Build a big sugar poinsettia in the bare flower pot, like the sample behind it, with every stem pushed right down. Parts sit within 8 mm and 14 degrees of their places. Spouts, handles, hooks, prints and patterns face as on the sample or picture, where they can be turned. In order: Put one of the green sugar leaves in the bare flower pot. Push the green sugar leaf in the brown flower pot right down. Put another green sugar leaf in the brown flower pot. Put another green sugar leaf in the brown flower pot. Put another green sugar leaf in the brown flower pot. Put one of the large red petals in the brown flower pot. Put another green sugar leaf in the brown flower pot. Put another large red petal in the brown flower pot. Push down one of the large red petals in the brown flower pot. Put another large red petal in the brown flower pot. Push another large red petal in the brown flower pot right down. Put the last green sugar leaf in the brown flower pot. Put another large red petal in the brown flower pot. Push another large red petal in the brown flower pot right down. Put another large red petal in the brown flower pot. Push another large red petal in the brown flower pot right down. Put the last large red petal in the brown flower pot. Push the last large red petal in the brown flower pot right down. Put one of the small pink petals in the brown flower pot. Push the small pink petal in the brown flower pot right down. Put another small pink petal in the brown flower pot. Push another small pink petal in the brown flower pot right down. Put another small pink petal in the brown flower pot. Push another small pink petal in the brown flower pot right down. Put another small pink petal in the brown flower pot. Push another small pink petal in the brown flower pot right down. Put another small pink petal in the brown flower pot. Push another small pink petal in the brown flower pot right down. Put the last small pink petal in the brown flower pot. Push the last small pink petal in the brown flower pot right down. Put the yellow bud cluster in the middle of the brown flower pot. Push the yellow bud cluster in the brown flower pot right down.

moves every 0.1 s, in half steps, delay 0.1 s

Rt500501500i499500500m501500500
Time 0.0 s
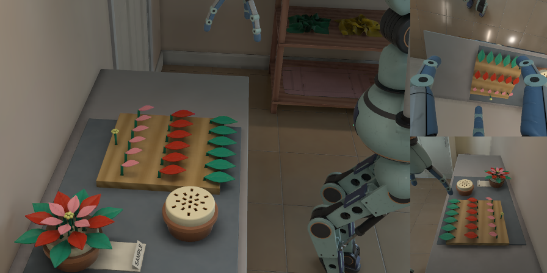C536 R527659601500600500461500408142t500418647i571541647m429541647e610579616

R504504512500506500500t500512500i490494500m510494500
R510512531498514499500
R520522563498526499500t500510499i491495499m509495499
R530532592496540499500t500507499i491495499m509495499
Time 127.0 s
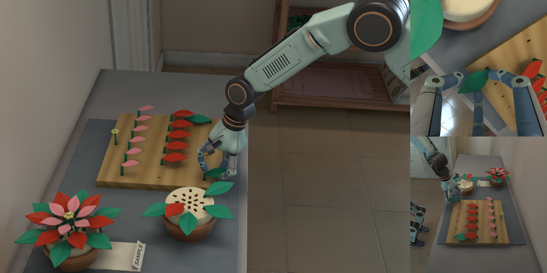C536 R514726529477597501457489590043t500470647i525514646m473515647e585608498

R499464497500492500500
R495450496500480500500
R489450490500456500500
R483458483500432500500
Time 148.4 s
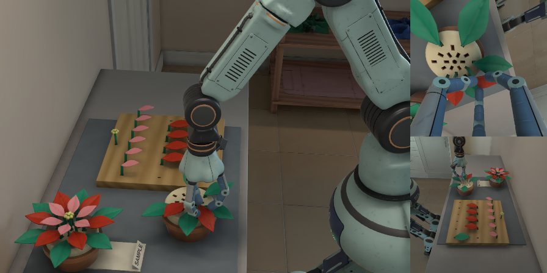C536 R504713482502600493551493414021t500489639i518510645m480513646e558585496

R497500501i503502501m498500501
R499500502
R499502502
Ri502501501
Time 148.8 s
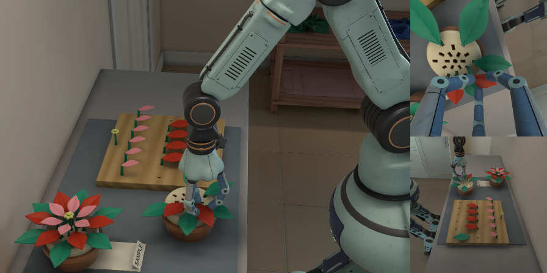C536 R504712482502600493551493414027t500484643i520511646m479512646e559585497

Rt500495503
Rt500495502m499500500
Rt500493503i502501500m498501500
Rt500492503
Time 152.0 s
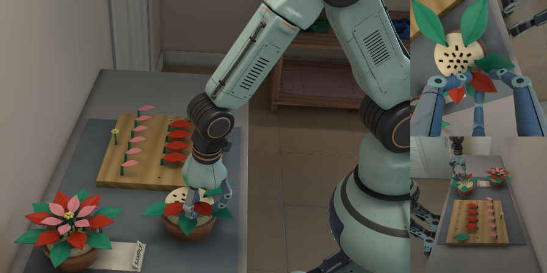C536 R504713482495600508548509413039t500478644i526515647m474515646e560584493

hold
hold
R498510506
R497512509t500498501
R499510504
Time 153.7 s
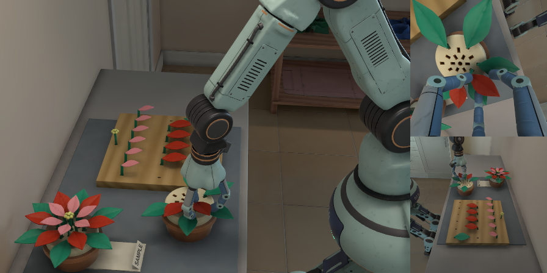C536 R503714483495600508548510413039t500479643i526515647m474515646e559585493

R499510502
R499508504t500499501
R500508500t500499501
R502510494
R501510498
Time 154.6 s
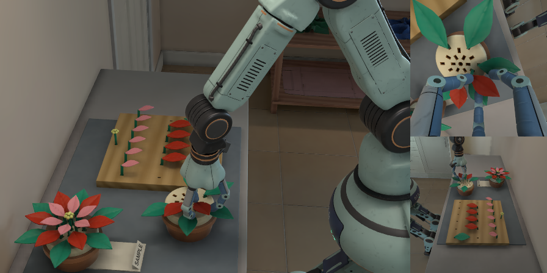C536 R503714483495600508548510413038t500480641i526515647m474515646e559585494

R499512504
R499512502
R501512496t500498501
hold
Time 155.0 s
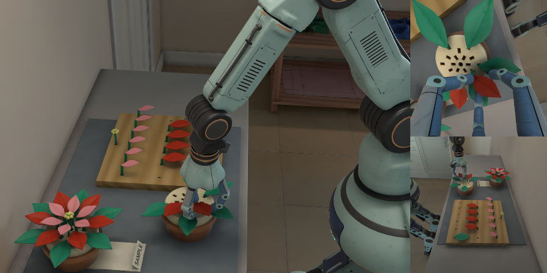C536 R503715483495600508548510413037t500481641i526515647m474515646e558585494

hold
hold
R499510502
Rt500500501
R501508498
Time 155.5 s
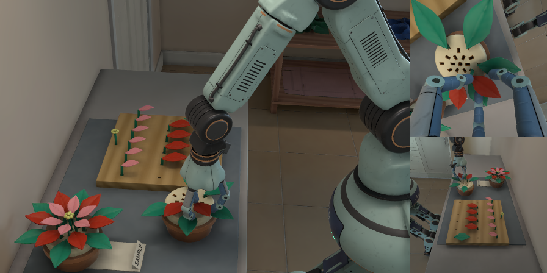C536 R503715483495600508548510413037t500481640i526515647m474515646e558585493

R502508494i501500499
R501510498
R499510502
R501510498t500499501
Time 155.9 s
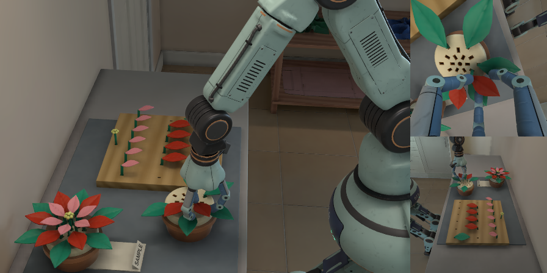C536 R503715483495600508548510413037t500481640i526515646m474515646e558585493

R502510494
R501512498
R499512504
R499512502i499500501
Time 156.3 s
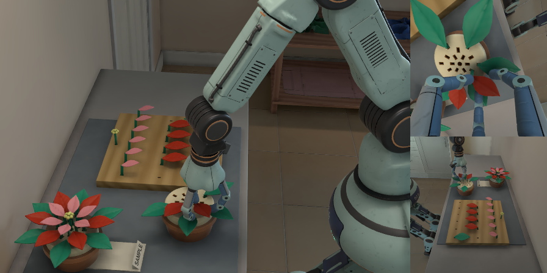C536 R503715483495600508548510413037t500482639i527515646m474515646e558585493

R501512496t500499501
hold
hold
Ri500501500
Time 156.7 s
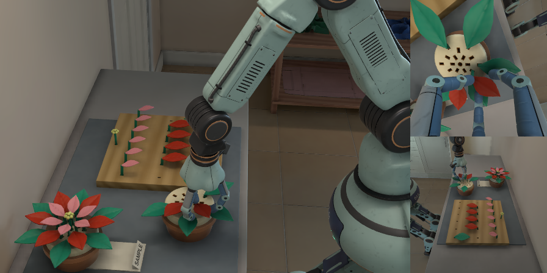C536 R503715483495600508548510413036t500483638i526515647m474515646e558586493

Ri500502500
hold
R500510500i501502500
R499508502i501502500
R501508498
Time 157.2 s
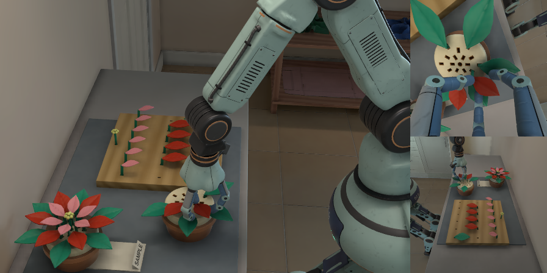C536 R503715483495600508548510413036t500483638i526515647m474515646e558586493

R504508495
R503510499i501499500
R499510504t500499501i500498500
R500510500i500497500
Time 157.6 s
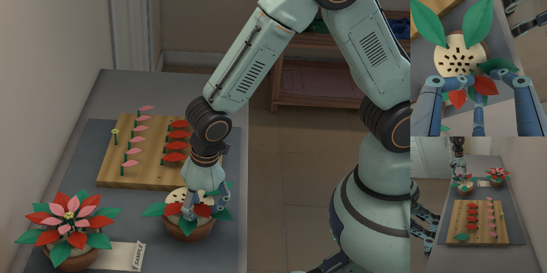C536 R503715483495600508548509413036t500484637i527516646m474515646e558586493

R502510494i499497501m500500501
R501510498
R499512504i498499501
R499512502t500499501i498501500
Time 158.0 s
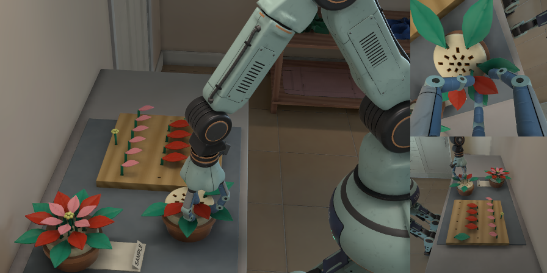C536 R503716483495600508548509413035t500484637i526513647m474515647e558586493

R501512498i500501500m501500499
Rt500497502i501502501
Rm500500499
Ri502503501
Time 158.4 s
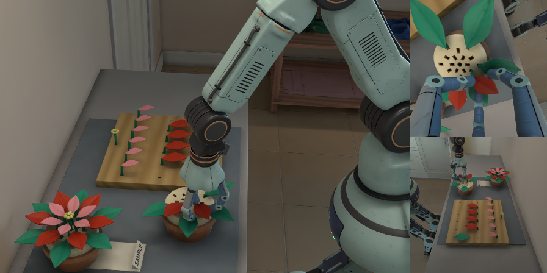C536 R503716483495600508548509413033t500484636i525512646m474515646e557586493

Rm499500500
Rt500498502i502504501
R500510500m500500501
R499510502
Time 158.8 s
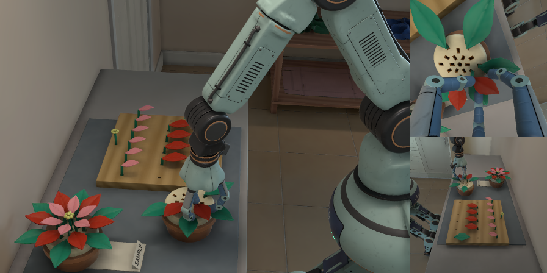C536 R503716483495600508548509413034t500484636i526513647m474515646e557586493

R501508498t500497502
R504510495t500497502i501502501
R501510498
R499510504
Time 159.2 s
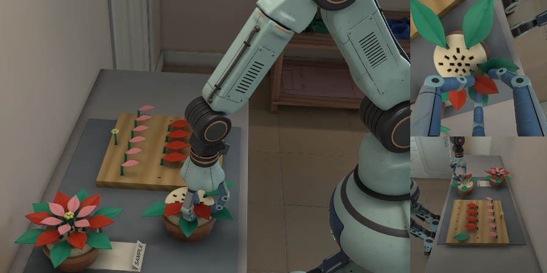C536 R503716483495600508548509413035t500483636i526513647m474515647e558586493

R500512500m499501500
R501512496
R501512498m499501499
R499512502t500499501
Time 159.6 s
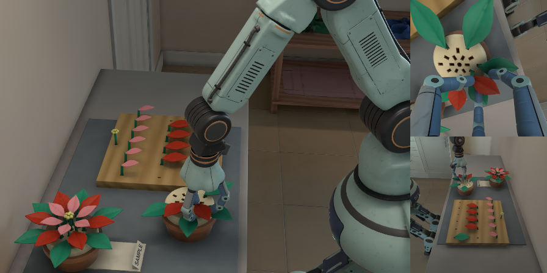C536 R503716483495600508548509413035t500483636i526514647m474515647e557586493

R499514502i502502501m499501500
R501514498m500500501
Rt500500501i499499501
Rm501499501
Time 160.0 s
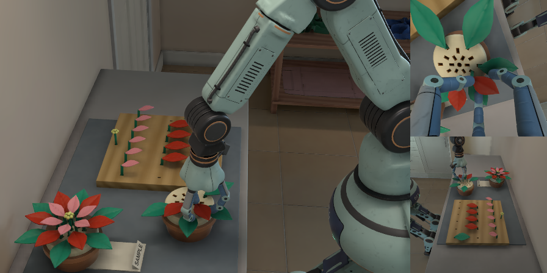C536 R503716483495600508548509413036t500483636i526514646m473515646e557586493

hold
Rm502499500
Rm502500500
R499512502t500501500
R499510504m502501500
R500510500
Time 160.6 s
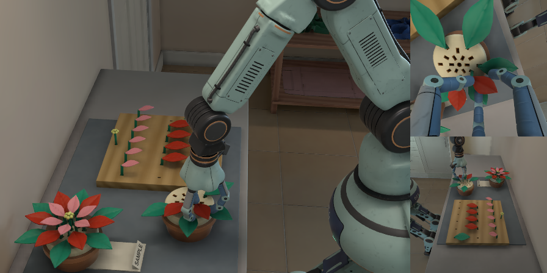C536 R503716483495600507548509413035t500483636i526514647m474515647e557586493

R501510496t500500501i500499500
R500510500m501501500
R499512504m500501500
R500512500i500501500m499501500
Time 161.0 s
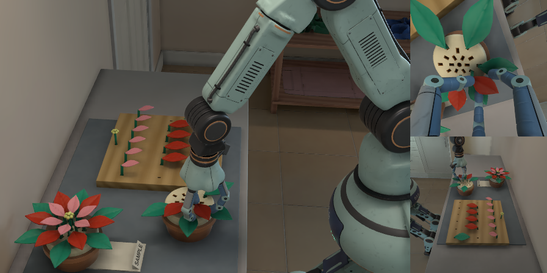C536 R503716483495600507548509413034t500484636i526513646m475515647e557586493

R501512496t500499501
R501512498i501502501
R499512502
Rt500499501
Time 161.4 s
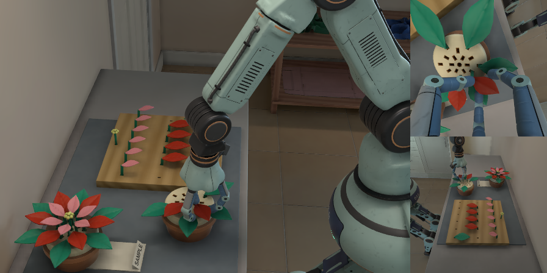C536 R503716483495600507548509413034t500484636i526513646m475515646e557586493

R501512498
Rt500498501
hold
Ri501503501
Rm499502501
hold
R499510502
R499510504
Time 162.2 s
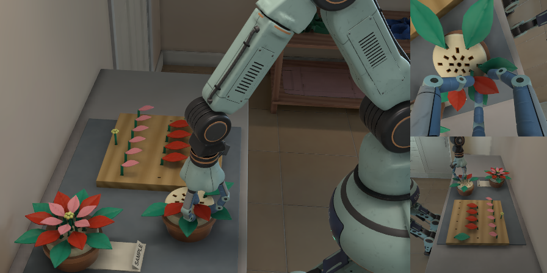C536 R503716483495600507548509413034t500483636i526512646m475515646e557586493

R500508500m499501501
R503510497
R501510498t500499501i501503501
R499510502i501504501
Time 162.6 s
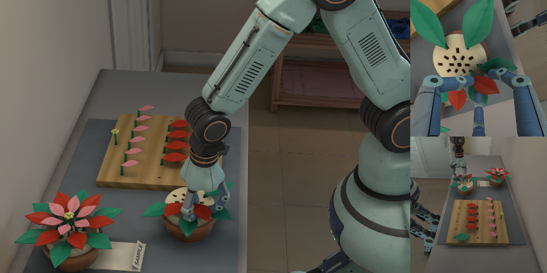C536 R503716483495600507548509413035t500482636i526512646m475515646e557586493

R500512500t500499501
R503512497
R502512501
R499514504
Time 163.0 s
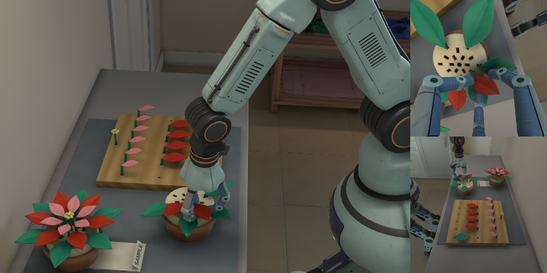C536 R503716483495600507548509413035t500482636i526513646m475515646e557586493

R499514502
R501514498t500500501i500499500m500500501
Rt500500501
Rt500501500
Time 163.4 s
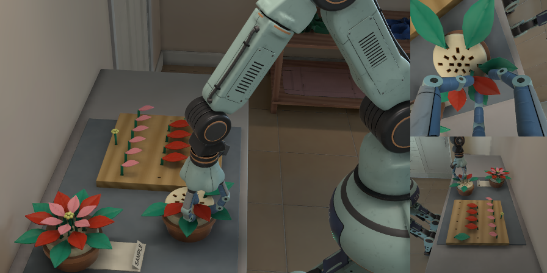C536 R503716483495600507548508413035t500482636i526513645m475515646e557586493

Rt500501500
Rt500501500
Rt500501500
R501512503t500500501
R501510504t500500501
R502510501m499500500
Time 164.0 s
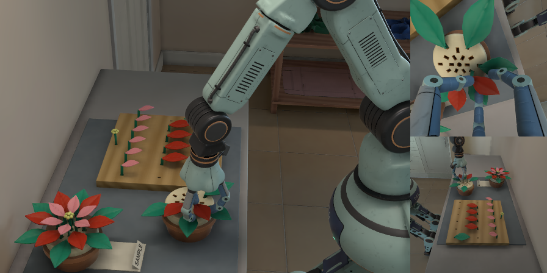C536 R503716483495600507548509413035t500483636i526513645m475515646e557586493

R503510497t500499500i500500501
R502510501i500501501m500500501
R499512504m500500501
R499512502
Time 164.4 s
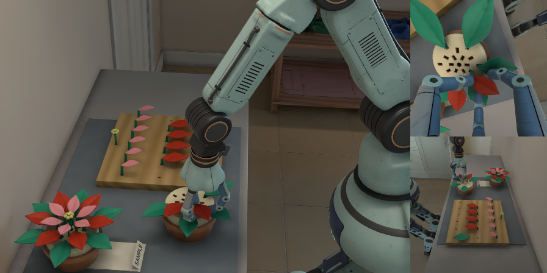C536 R503716483495600507548509413035t500482636i526512645m475515645e557586493

R503512499
R502512501
R499514504i501502501m500501500
Rm501500500
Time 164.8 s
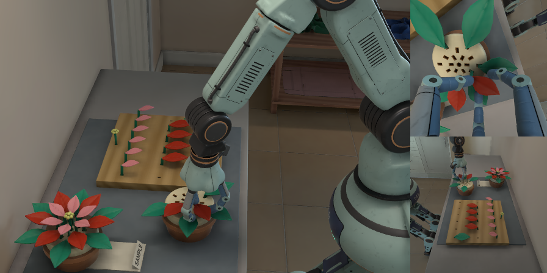C536 R503716483495600507548508413035t500482636i526512645m475515645e557586493

R502514501i500500501m500500501
Ri500500501m500500501
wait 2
R499512502
R499510504
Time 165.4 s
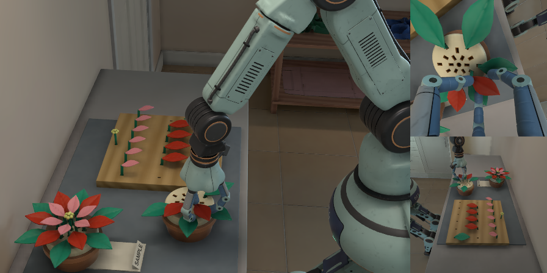C536 R503716483495600507548508413035t500482635i526512645m474515645e557586493

R499510502
R503510499
R502510501
R499512504
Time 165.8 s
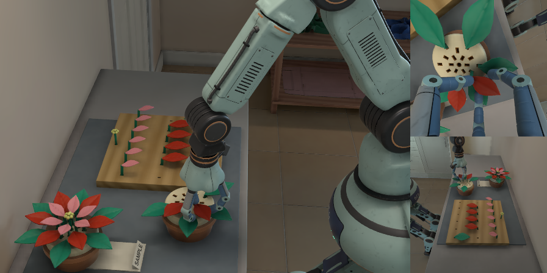C536 R503716483495600507548508413035t500482636i526512645m474515645e557586493

R499512502
R503512499i500499500
R502512501i500499500
R499514504i500501500
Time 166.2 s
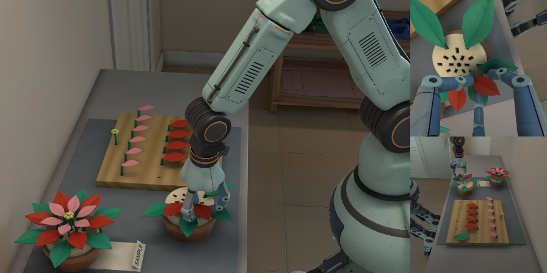C536 R503716483495600507548508412035t500481636i526512645m474515645e557586493

hold
R502514501
Ri500501501m500500501
hold
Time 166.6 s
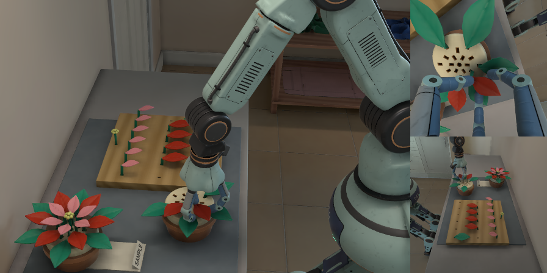C536 R503716483495600507548508413035t500482635i526511644m475515645e557586493

hold
R501510503
R501510504
R502508501
R503510497i501500500m500499500
R502510501
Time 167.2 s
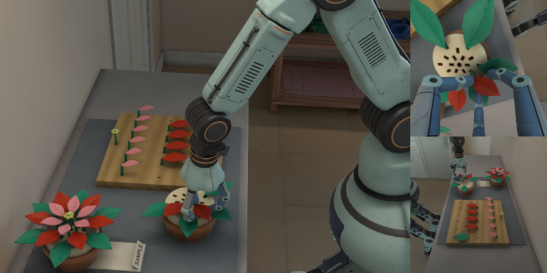C536 R503716483495600507548508413034t500482636i525511645m475515645e557586493

R501510504t500501500i501501501m500501500
R501510503
R503510497
R502512501i501500501
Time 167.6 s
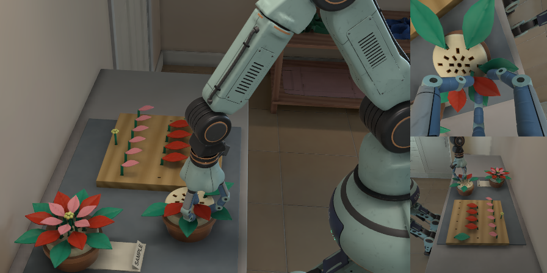C536 R503717483495600507548509413034t500482635i525511644m475514644e557586493

R499512504i501501501
R501512503
R503512499t500499501
Ri501502501
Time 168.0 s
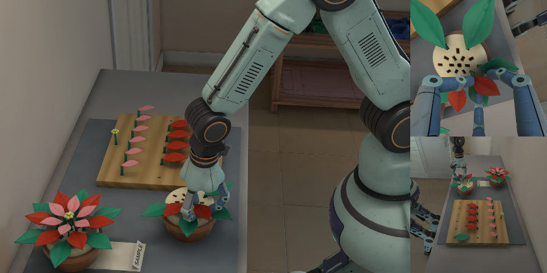C536 R503717483495600507548509413033t500483635i525511644m475515644e557586493

Ri501502501
hold
Rm499502501
Rt500488509i502506503m496502503
R502504501t500489510i492500500m506497500
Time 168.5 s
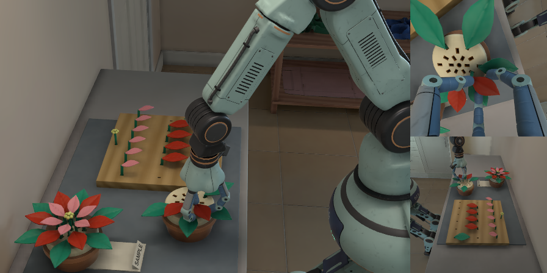C536 R503717483495600507548509413033t500482635i525510644m475514644e557586493

R502498501t500498506i483494495m516491495
R500498500t500510499i475488488m525486488
R500498500t500509498i484491492m516491493
R500496500t500505500i490495496m509495497
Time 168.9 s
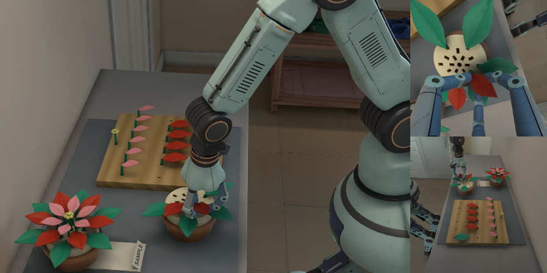C536 R503716483495600508548509413025t500478642i516509643m483510643e558586493

R500492500t500501501i496498498m503498499
R500488500t500499501i499500500m500500501
R500486500t500497502i501501501m498501501
Rt500496501i502502501m498502501
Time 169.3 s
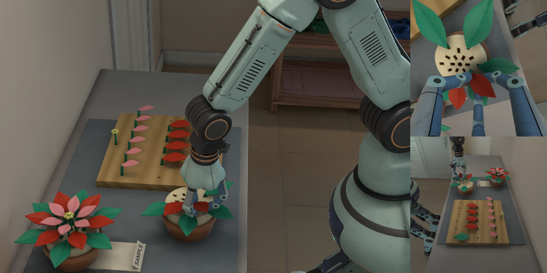C536 R503714483495600508548509413026t500477644i517509644m482510645e559585494

Rt500493502i510506502m491506502
Ri511506502m491506502
Ri510505501m492504501
Ri504502500m497501500
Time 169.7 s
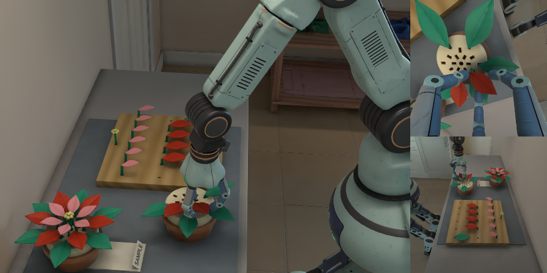C536 R503713483495600507548509413045t500470646i526515647m474516647e559585494

Ri499500500m500499500
R501500496i498499500m502499500
R505498493i498499500
R507498492
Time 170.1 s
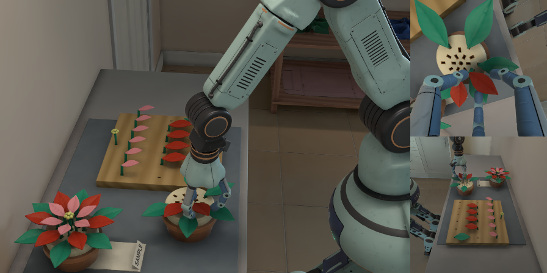C536 R503713483495600507548509413046t500470646i527516647m473516647e559585494

R505500491i499499500
R505504493
R503506497
R501506498
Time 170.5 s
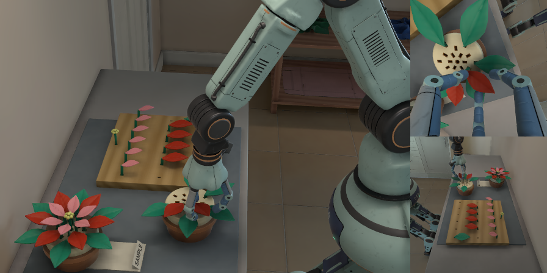C536 R504714481495600507548509413045t500470646i526515647m474515647e560584493

R500508500
R499508502
R499506502
hold
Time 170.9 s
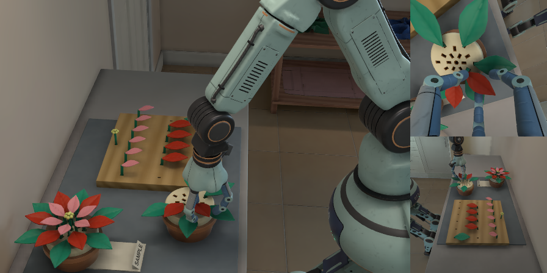C536 R504715481495600507548509413045t500471646i526515647m474515647e559585493

hold
R500506500t500498501
R498508499
hold
hold
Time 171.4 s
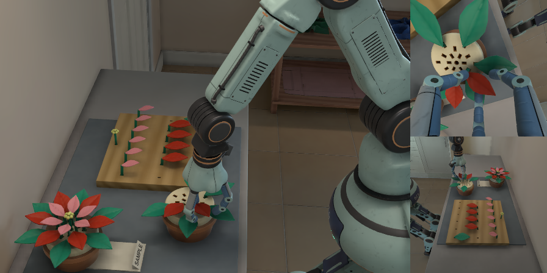C536 R504715481495600508548509413044t500471646i526515647m474515647e559585493

Rt500497502
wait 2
R500508500
hold
R500502500t500496502
R500496500
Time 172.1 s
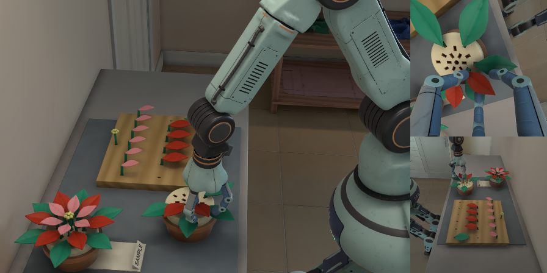C536 R504715481495600508548510413045t500471647i526515647m474515647e559585493

R500496500t500497501
R500492500t500501499
R499476502500502500500
R500462506500510500500t500502499
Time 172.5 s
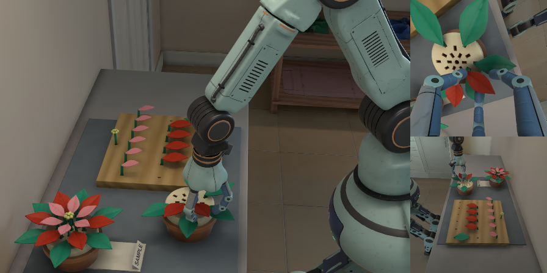C536 R504714481495600507548509413047t500467648i526515647m474515647e560585493

R496466524500536500500
R493480542500560500500
R492494552500574500500
R493502555501580498500
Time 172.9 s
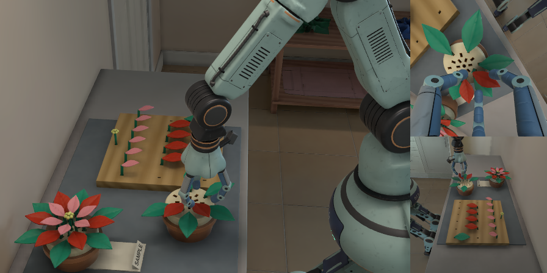C536 R504707486497600508524509403046t500469647i526515647m474515647e563582495

R492506557501582498500
R492506557502582501500
R492506557502580501500
R492506557501582498500
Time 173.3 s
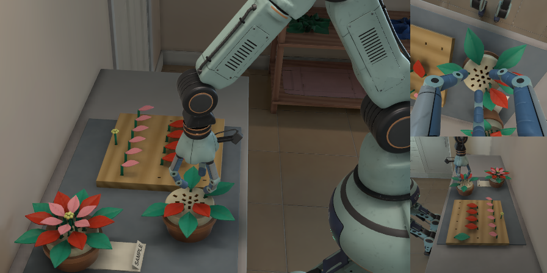C536 R502708498503600509464509407046t500469647i526515647m474515647e560584499

R492506557501582498500
R491506559502582501500
R492506557500580500500
R492506557500582500500
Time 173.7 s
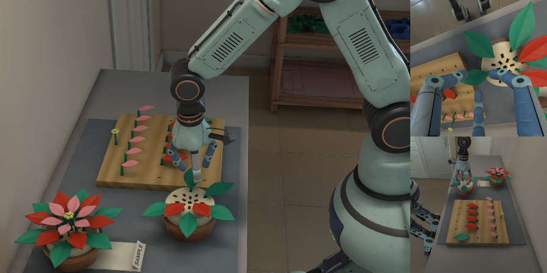C536 R500709510508600506417510445046t500469647i526515647m474515647e556586504

R492506557501582498500
R494506557501582498500
R494506557500582500500
R494508557500582500500
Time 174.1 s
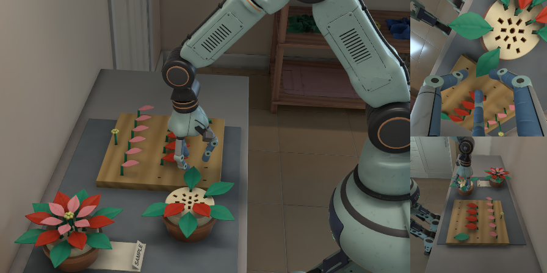C536 R498710522511599500401511503046t500469647i526515647m474515647e553589510

R492506557500580500500
R494508557500580500500
R494508557500580500500
R494508557500580500500
